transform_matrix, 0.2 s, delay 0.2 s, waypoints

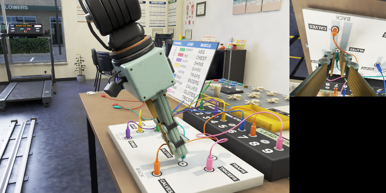R 703 -653 859, 42 0 -91, 0 100 0, 12. Base. Camera 454 -1122 1117, 33 91 -25, 94 -34 0
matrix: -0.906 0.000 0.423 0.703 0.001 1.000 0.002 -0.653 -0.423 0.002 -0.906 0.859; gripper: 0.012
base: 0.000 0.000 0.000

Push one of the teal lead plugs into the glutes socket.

matrix: -0.906 0.001 0.424 0.703 0.001 1.000 0.001 -0.653 -0.424 0.001 -0.906 0.850; gripper: 0.000
